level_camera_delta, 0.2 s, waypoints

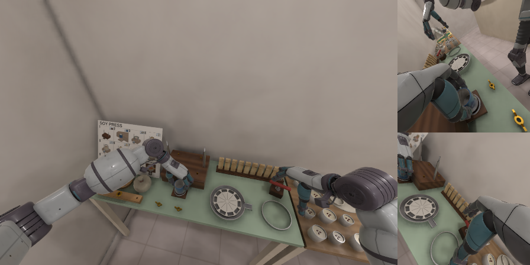R 357 540 296, 0 100 0, -20 0 98, 119, tips 21 -14 152, 34 129 154, 9 130 154. L -99 672 416, 1 100 -1, -97 1 23, 48, tips 21 -23 153, 34 -91 155, 9 -91 154. Base. Head 6 38. Camera 743, 0 62 79, 100 0 0

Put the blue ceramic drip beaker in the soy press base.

R500500500500500500500t500500500i500500500m499500500 L500505500500500500486t501487498i499507499m500507499 B500500500
